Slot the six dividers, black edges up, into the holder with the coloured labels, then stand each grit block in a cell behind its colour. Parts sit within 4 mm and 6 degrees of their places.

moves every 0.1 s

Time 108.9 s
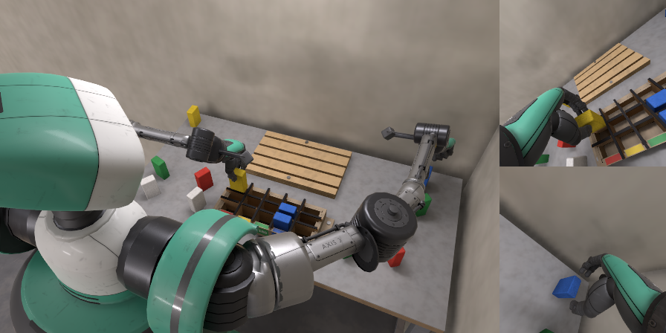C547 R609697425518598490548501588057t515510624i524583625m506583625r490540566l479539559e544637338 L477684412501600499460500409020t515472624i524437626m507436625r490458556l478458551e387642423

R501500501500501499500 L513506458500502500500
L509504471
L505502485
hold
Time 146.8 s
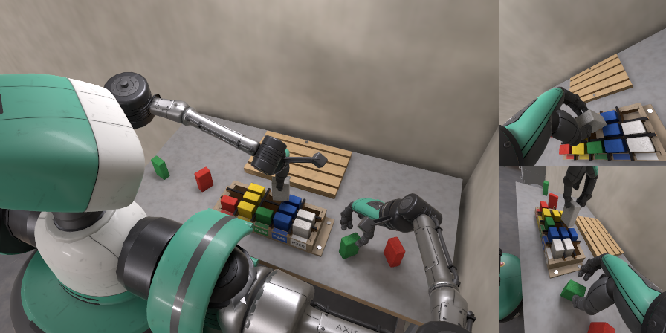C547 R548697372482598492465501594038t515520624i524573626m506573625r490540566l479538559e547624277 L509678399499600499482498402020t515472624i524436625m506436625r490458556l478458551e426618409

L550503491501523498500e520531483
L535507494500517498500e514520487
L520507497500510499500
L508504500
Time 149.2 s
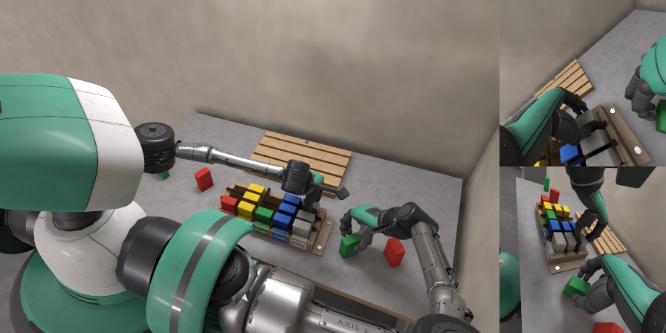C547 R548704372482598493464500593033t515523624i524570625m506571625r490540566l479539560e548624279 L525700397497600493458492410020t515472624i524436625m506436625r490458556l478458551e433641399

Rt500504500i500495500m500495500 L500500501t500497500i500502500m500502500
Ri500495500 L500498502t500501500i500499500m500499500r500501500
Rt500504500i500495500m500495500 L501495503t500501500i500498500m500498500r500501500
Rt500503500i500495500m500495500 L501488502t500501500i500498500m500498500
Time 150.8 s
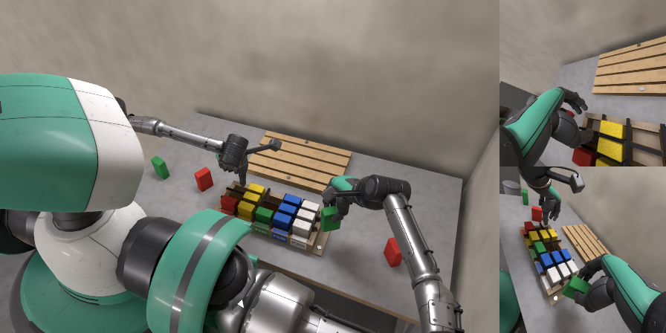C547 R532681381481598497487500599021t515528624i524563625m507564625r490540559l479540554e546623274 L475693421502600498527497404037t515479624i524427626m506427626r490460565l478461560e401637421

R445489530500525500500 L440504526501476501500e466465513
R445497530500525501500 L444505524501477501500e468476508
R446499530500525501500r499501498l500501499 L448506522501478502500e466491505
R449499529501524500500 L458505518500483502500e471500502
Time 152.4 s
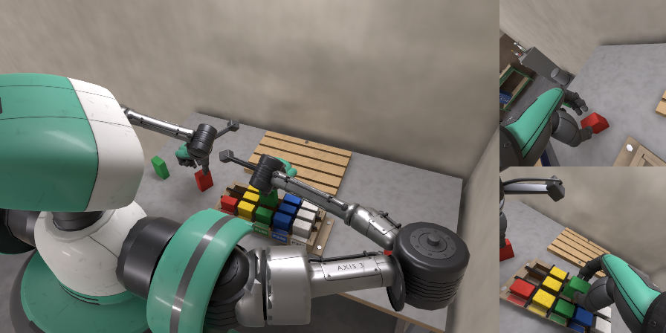C547 R497684401484598509543499590021t515528624i524563625m507564625r490543556l478542551e553625312 L447697434501600500561500421030t515475624i524430625m506430625r490460565l479461559e381628426

R500519500 L499511499t500502500i500499500m500499500r500500501l500500501
R500519500e499504504 L499512500i500499500
R500522501498501500500 L500510500
R501527502496500501500 L500506500
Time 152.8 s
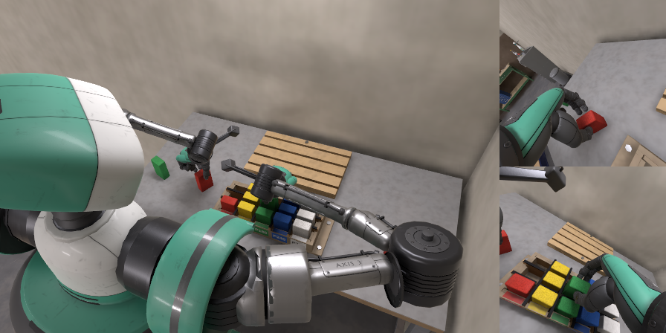C547 R497692401484598508543499590021t515528624i524563625m507564625r490543556l478542551e553627314 L447701434501600501561500421032t515476624i524430625m506429625r490460566l479461560e381630426

R501527502495500502500 L500503500
R501520501
R500511500
R500505499
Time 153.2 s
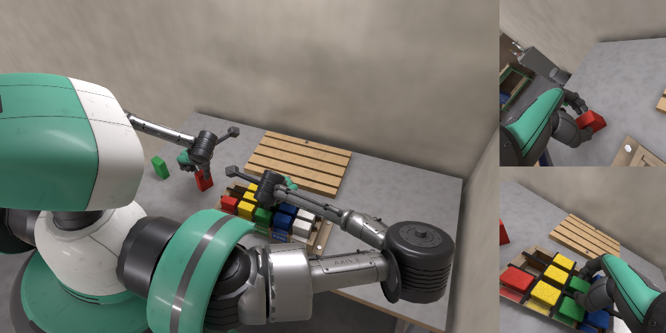C547 R497701402483598504543504590020t515528624i524563625m507564625r490543556l478542551e552630317 L447702434501600501561500421032t515477624i524430625m506429625r490460566l479461560e381631426

hold
hold
R500499500t501508498i500495499m499496499 L500500499t500498500i500503500m500503500
R500498501t500502500i500499500m500499500 L500501499t500497500i500504500m500504500
R501497502t500499500i500501500m500501500 Li500504500m500504500
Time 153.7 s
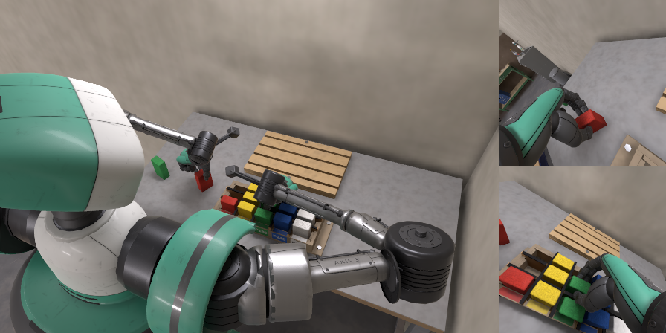C547 R497701402483598504543504590022t515527624i524564626m506564625r490543556l478542551e552630317 L447703434501600501561500421027t515475624i524433625m506432625r490460566l479461560e381631426

R501494502t500499500i500501500m500501500 Lt500497500i500504500m500504500
R500488501t500498500i500502500m500502500 Li500504500m500504500
R501482500t500498500i500503500m500503500 Lt500497500i500505500m500504500
R505481498500502500500t500494500i500508500m500507500r500499502l500499501 Lt500502500i500501500m500505500
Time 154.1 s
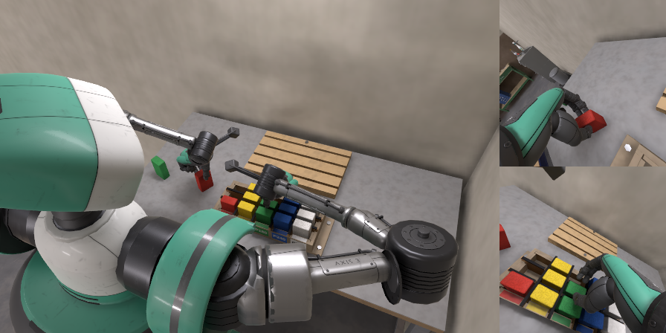C547 R498696402483598504544504590027t515525624i524567626m506567625r490543556l478542551e552628316 L447703434501600501561500421022t515474624i524436626m506436625r490460566l479461560e381631426

R512484494500504499500t500495500r500498504l500499502 Lt500498500i500501500m500501500l500500499
R525491487499509498500r500497505l501498506e504492477 L500500500t500493499i499502499m500502499r500500498l500500498
R541497480499514497500m500502500r500499506l501499503e503493466 L500499500t501486497i499505498m500503498r500500497l500500497
R552499475499518497500l501498505e501494458 L501493499500502500500i499506498m500504498l501500497
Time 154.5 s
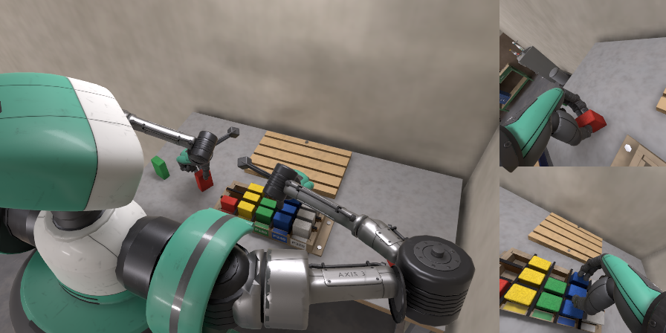C547 R510693396486599506557503582037t515521624i524573626m506573625r490541562l478540555e553626307 L447703434501600501561500421021t515472624i523436625m506436625r490460564l479461558e381631426

R558500472498520496500r500500504l500499504 L504484497500504500500t501487497i499507498m500506498r500500497
R560499471498521496500r500500502l501499503 L509469492500510500500t501488497r500500497l501499498
R560500471497521496500r500500502l500500502 L515458488500517500500l500500498e499476502
R560500471497521496500r500500502 L520454483500525500500r500500497l500500498
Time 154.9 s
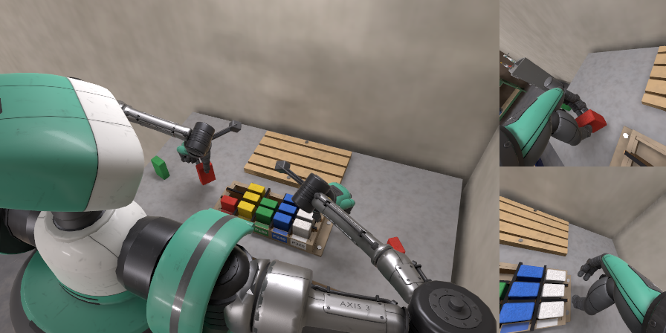C547 R532692386492599506576502565038t515520624i524573626m506573625r490541565l479539559e551625289 L450692431502600500550500413020t515472624i523437625m506436625r490460561l479460555e381625426

R561501471497521496500l500500501 L524458480500530500500l500500498
R561503471497521497500 L526471478500532501500
R560505472496521497500 L527484478500532500500r500499497l500499498
R556507474496520497500 L527495478499532500500e506492499
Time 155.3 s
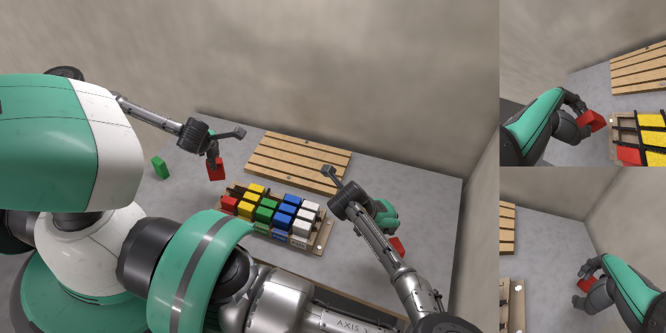C547 R560694372498600502593501536038t515520624i524573626m506573625r490541566l479539560e548624279 L462679421501600500502500400020t515472624i523437625m506436625r490460558l479460553e382618426

R550508477497518497500 L527500478499532500500e506494499
R536506483498513498500 L524503480500529500500r500499499l500499499e504497500
R521504490498507499500 L520504483500525499500e502500500
R509501496499503499500 L514503488500518499500
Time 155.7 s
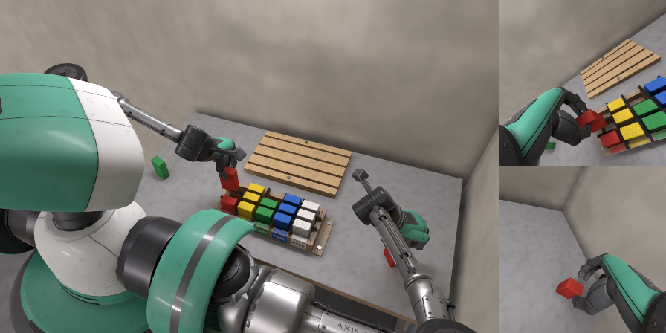C547 R573697365500600500598500521038t515520624i524573626m506573625r490541566l479539560e547623277 L471680413500600499464500407020t515472624i523437625m506436625r490459557l478458552e385616426

L509501493500511499500r499499499
hold
L501501499499501500500
hold
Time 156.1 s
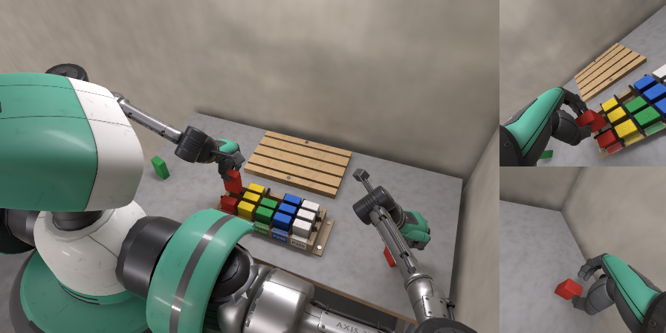C547 R573696365501600500598499521038t515520624i524573626m506573625r490541566l479539560e547623277 L472680411501600499458500409020t515472624i523437625m506436625r490458556l478458551e385616426

hold
R500502500t500502500i500498500m500498500 L499504500501500500500
R499504500t500504500i499497500r500500499 L499509501501499501500
R499507500t500502500i500498500r500499500 L500515501501499501500
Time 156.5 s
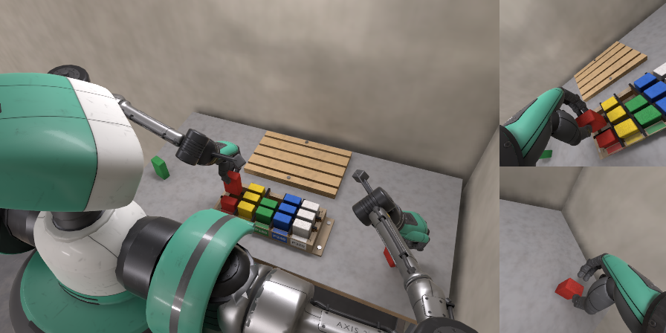C547 R573697365501600500598499521033t515523624i524571626m506571625r490541566l479539560e547624277 L472683412500600500459500409020t515472624i523437625m506436625r490458556l478458551e385617426

R499510500500500501500t500503500i500497500m500498500 L500518501
R500512500t500499500i500500499m500499500 L500519499
R500511500i500500499 L500519500
R500508500t500499500i500501500r500501500 L500525501498500502500e504509500
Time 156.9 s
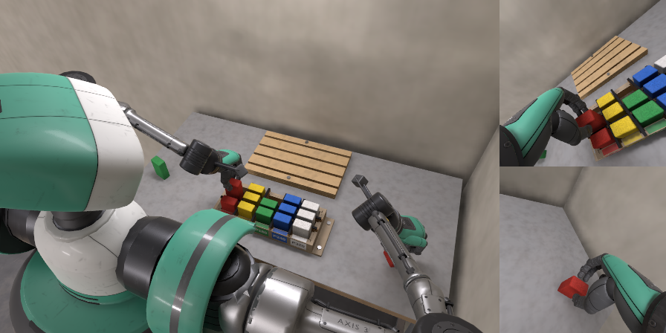C547 R573702365500600500598500521032t515523624i524570625m506570625r490540566l479539560e548624279 L472690412500600500459500409020t515472624i523437625m506436625r490458556l478458551e387621426

R500505500 L501529503495500502500e503509500
L501525502496500502500e502510500
R500501500 L500517501498500501500e501509500
L499508500
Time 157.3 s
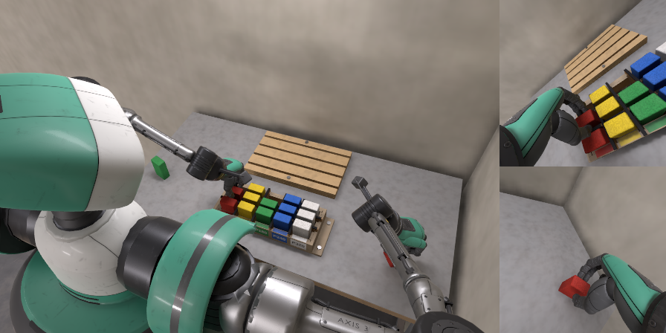C547 R573703366500600500598500521033t515523624i524571625m506570625r490541566l479539560e548624279 L473700412497600495459494409020t515472624i523437625m506436625r490458556l478458551e388625426

L499503499
hold
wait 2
R500500500t500505500i500495500m500495500 L500500500t500494499i500503500m500503499
L500499501t501500500i500501500m500501500
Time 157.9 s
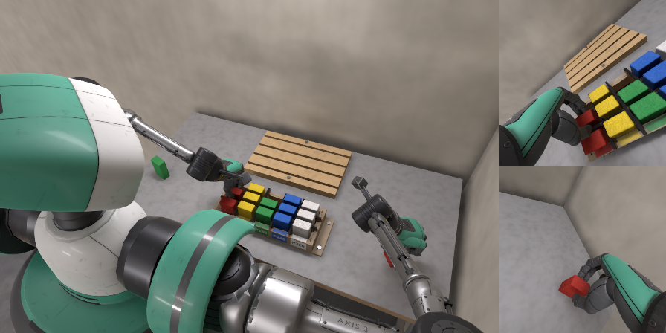C547 R573703366500600500598500521031t515523624i524570625m506569625r490541566l479539560e548624279 L473700412497600495459494409020t515472624i523436625m506436625r490458556l478458551e388626426

R500501500i500495500m500495500 L501497502t500501500i500499500m500499500
Rt500504500i500495500m500495500 L501494502t500502500i500498500m500498500
Rt500501500i500495500m500495500 L501488502t500502500i500497500m500497500
Ri500499500m500499500 L499484501t500502500i500497500m500497500
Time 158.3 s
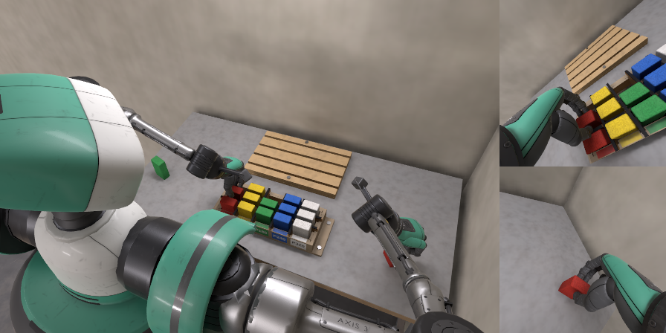C547 R573704366500600500598500521022t515527625i524564626m506564626r490541566l479539560e548624279 L473698413497600495459494409025t515475624i524434626m506434625r490458556l478458551e388625426

Rt501506499i499498499m500499499r500500499l500500499 L495485503500501500500t500506500i500493500m500493500r500500503l500501502
R499499500t501512497i499497498m500497498r500500497l501500497 L488489507500502500500t500505500r500501504l501502505
R498492501t501514496i499495498m500495497 L473494515500504499500t500503500r500502508l500501503e465491500
R494483503500499500500r500500497 L458498522501505499500i500498500l501502503e445491498
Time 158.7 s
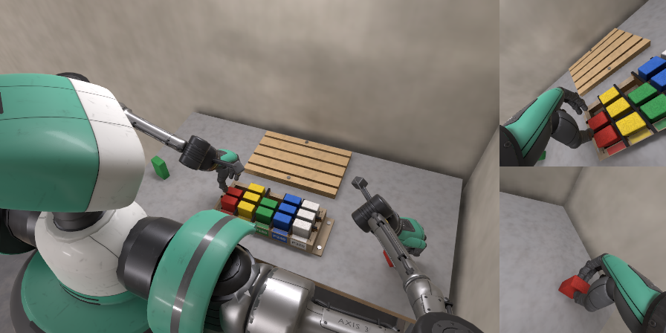C547 R573703366500600500598500521021t515529624i524565625m507564625r490540564l479539557e548624279 L468694416497600495456495410037t515479624i524428626m506428625r490459561l478460555e380622426

R484469508500496500500t501512497i499492499m499493498r500500497l501500497 L446499528501507499500l501501503e431493491
R473458514500493500500i499492498 L440500531501508499500r500500502e424496482
R462454520500490499500r500500497 L438499533501508499500r500500502e424496473
R454459524500487500500r500500497l500500498 L438500532501508499500l500500502
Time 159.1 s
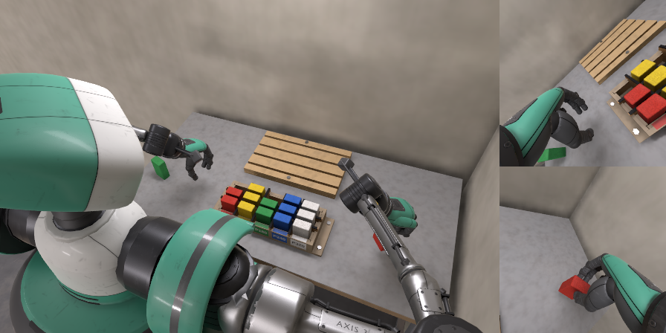C547 R563687371500600500596500529020t515528624i523564625m506563625r490540561l480539555e548623279 L445693429498600498447497415037t515479624i524427626m506427625r490460565l479461558e351619420

R449472527499486500500 L439501532500508499500
R447483530500485500500i499494499r500501497l500501498 L440502532500507499500
R445493531500485500500e510497539 L443505531501507499500
R444498531500484501500e508494543 L448506528501507499500
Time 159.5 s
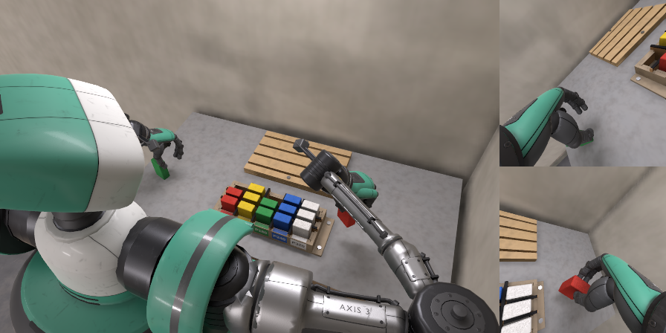C547 R542679383501600500588499548020t515528624i523564626m506563625r491541558l479540552e552623291 L421694442500600498438499422037t515479624i524427626m506427625r490460566l478461559e326622403

R445500530500484500500i500493498r499501499l500501499 L462505521501505500500
R445501530500485500500 L477504513500503500500
R445500531500485500500 L490502505
R445500531500485501500i499494498r500501499l500501499 L497500502
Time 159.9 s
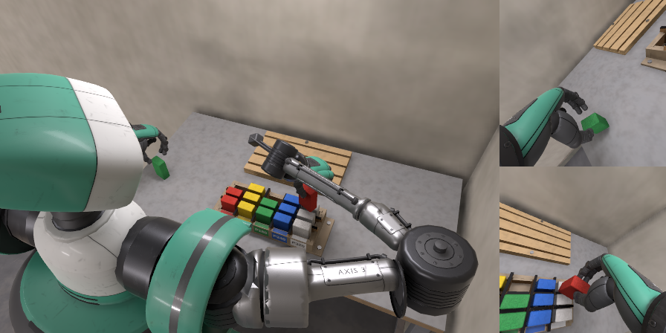C547 R519679396501600500575499566020t515528624i524563626m506563625r490542557l479541552e553622312 L410696449501600498434499425037t515479624i524427626m506427625r490460566l478461559e320623395

R444500530500485501500e491498552
R444499530500485501500e486496553
R444499530501484500500
R445500530501484500500
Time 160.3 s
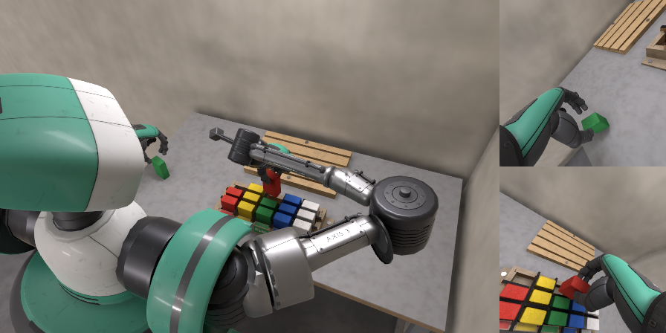C547 R496679409501600499559500581020t515528624i524564626m506563625r490542556l478542551e548621334 L410696449501600498434499425037t515479624i524427626m506427625r490460566l478461559e320623395

R449499528501486500500
R456501524500488501500e477500536
R468504517500491501500
R480506511501494500500
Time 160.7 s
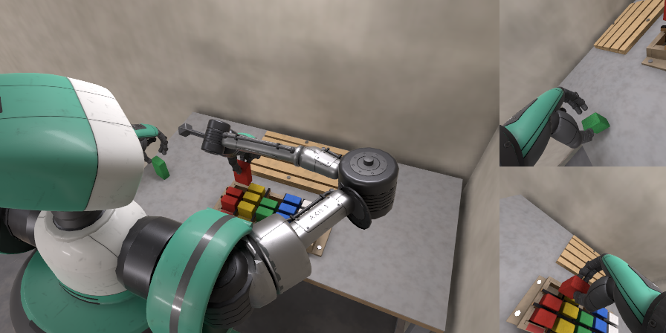C547 R478680419501600499544500590020t515528624i524564626m506563625r490542556l478542551e539622350 L410696449501600498434499425037t515479624i524427626m506427625r490460566l478461559e320623395

R491505504
R498502501
hold
R501500500500500501500
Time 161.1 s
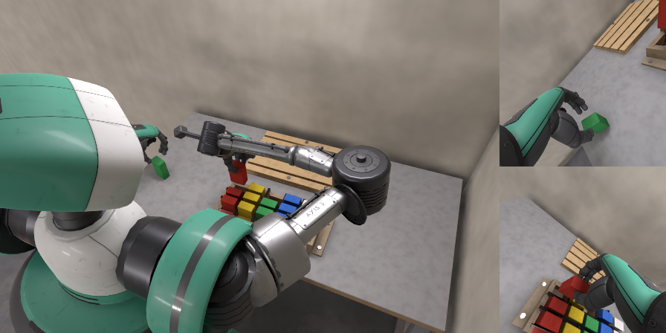C547 R475681420501600500542499591020t515528624i524564626m506563625r490542556l478542551e538623352 L410696449501600498434499425037t515479624i524427626m506427625r490460566l478461559e320623395

hold
hold
R500503499501499499500 L500501500501500500500t500498500i500502500m500502500
R499508499501497499500 L500504500t500496499i500503499m500502499r500500499
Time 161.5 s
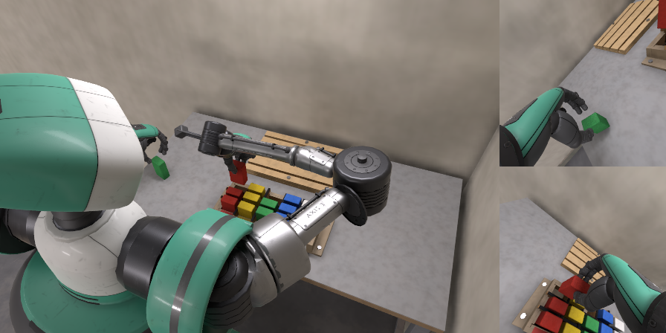C547 R475682420501600501541499591020t515528624i524564626m506563625r490542556l478542551e538623351 L410696449501600499434500425037t515479624i524427626m506427625r490460566l478461559e320623395

R499514499 L500507499t500498500i500502500m500502500r500499500
R500517500 L500510499t500496500i500502500m500502500
R500518500 L499512500t500500501i500500501m500500501
R500519500 L499512500
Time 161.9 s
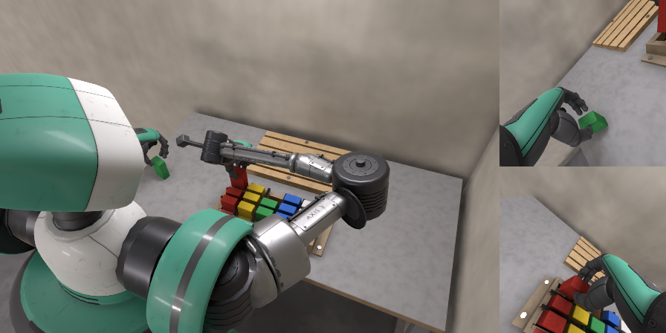C547 R475688420501600501539499592020t515528624i524564626m506563625r490542556l478542551e538626351 L410700449501600499434500425030t515475624i524430626m506430625r490459566l479461559e321624396

R501524502497500502500e497508502 L500508500
R502528504493500503500e497507503 L500505500t500501500
R502524503494500503500t500513497r500501499 L500502500i500500499m500500499
R501517501
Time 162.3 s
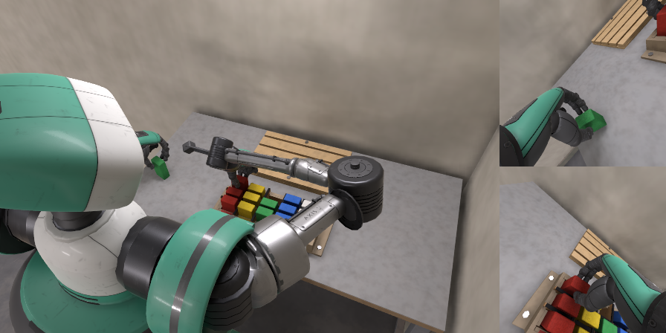C547 R476698421499600495539505592020t515528624i524564626m506563625r490542556l478542551e536630352 L410702449501600499434500425032t515477625i524429626m506429626r490459566l479461559e321624397

R500508500
hold
hold
R500500500 L500500500
